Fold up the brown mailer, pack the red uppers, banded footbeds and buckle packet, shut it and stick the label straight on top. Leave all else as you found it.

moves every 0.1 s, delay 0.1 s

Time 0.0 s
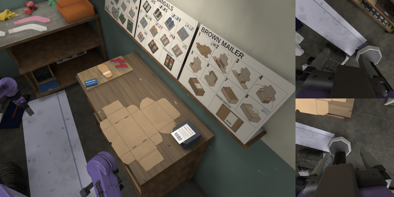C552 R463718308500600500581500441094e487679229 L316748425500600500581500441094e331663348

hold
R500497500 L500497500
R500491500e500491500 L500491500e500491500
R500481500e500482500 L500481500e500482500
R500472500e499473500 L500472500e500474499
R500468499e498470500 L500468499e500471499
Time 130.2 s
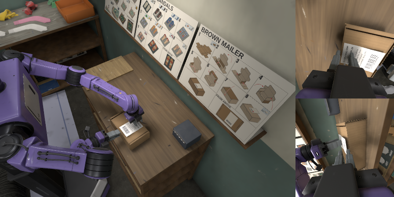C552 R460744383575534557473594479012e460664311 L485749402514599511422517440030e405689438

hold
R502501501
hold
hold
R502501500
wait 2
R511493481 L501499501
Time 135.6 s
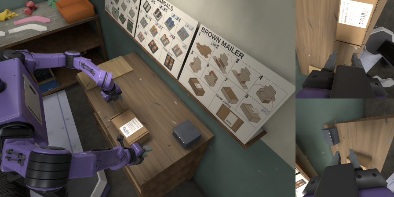C552 R500731350556571543443571458030e442620292 L461727417512599511421516440047e395691468

L559525471e527500441
L557525472500500499494e525494440
L552527475e520490443
L545529480500500498496
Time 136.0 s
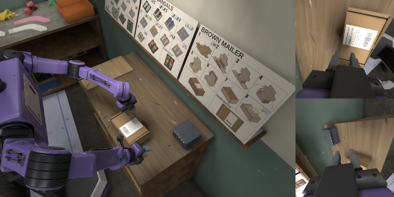C552 R500731350556571543443571458030e442620292 L478735409512599511421516440034e402691453

L533532489
L522533497
L512530502
L506524502
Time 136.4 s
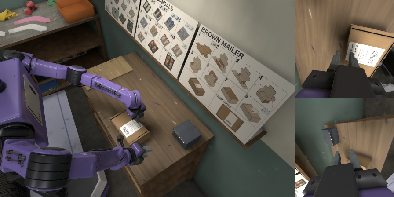C552 R500731350556571543443571458030e442620292 L488745405512599511422516440030e406687437

L503515502
L501506500
L501499500
L499491500e499503505
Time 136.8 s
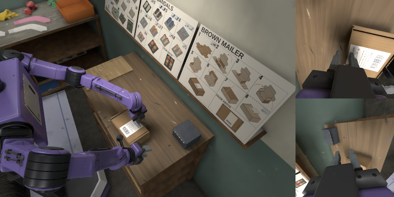C552 R499731350556571543443571458030e442620292 L489748405513599511422517440030e406687435

L492475500e497504517
L481460502e494506530
L467455511e489510545
L456458521500500500508e483512555
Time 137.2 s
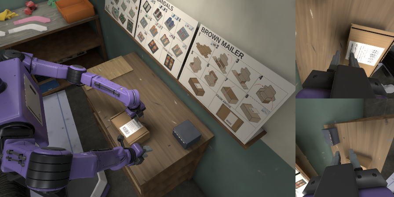C552 R500731350556571543443571458030e442620292 L486741405514599510422517440030e406688439

L445464532e476513563
L437467539500500501512e470508568
L432469543e466500569
L432470542500500502508e464492566
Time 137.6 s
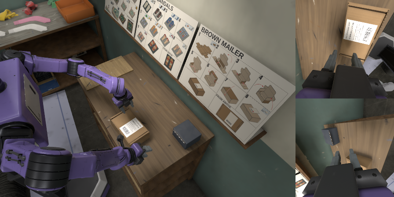C552 R500731350556571543443571458030e442620292 L469728415515598510422518440048e399692459

L441475536e468488554
L454480528501500502504e474487541
L471488518
hold
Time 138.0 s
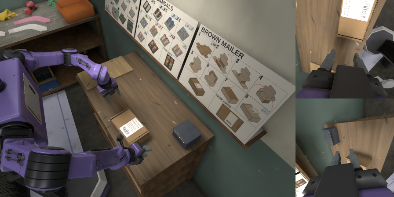C552 R499731350556571543443571458030e442620292 L450720427515598510422518440060e386689480

L495498504
hold
hold
hold
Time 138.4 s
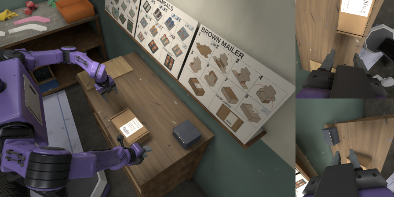C552 R500731350556571543443571458030e442620292 L448719428514598511422517440060e386688481

hold
hold
hold
hold
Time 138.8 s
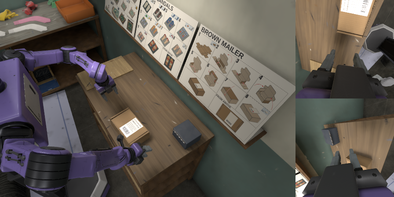C552 R500731350556571543443571458030e442620292 L448720428514599511422517440060e386688481

hold
hold
hold
hold
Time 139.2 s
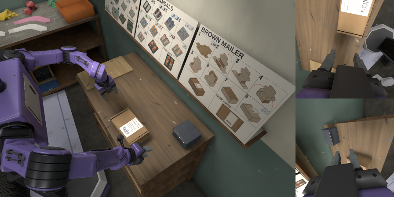C552 R500731350556571543443571458030e442620292 L448720428513599511422517440060e386688481

done
